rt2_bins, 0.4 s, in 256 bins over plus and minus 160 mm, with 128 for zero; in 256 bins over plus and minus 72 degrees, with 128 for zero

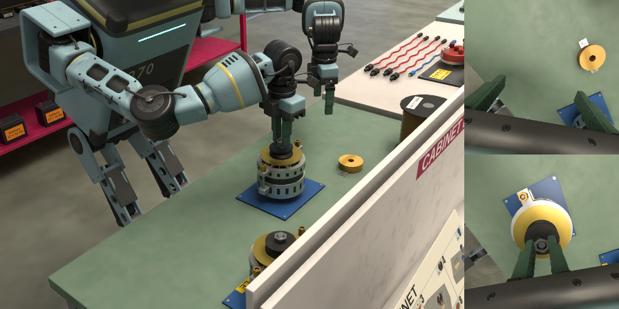R 544 12 163, -1 0 -100, 98 -18 -1, 21. L 501 271 154, 0 1 -100, 73 -68 -1, 110. Base. Camera 1194 -890 784, -58 64 -51, 76 65 -5

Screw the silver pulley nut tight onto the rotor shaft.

0 128 128 128 127 127 128 169 128 128 128 128 128 128 0 128 128 128
